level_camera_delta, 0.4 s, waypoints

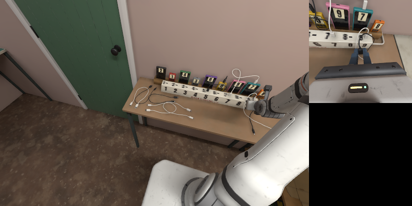R 560 576 452, 37 66 65, 93 -25 -27, 14. Base. Camera 705, 0 78 62, 100 0 0

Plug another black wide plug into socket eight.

R488498550534495508494 B500500500
